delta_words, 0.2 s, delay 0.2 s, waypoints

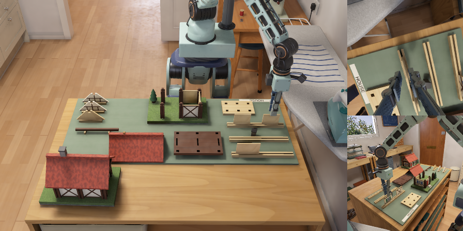R 405 964 1145, 1 100 -1, -1 -1 -100, 20. Base. Camera 1069, 0 66 75, 100 0 0

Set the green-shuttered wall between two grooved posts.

R down 29 tipaway 0 B500500500
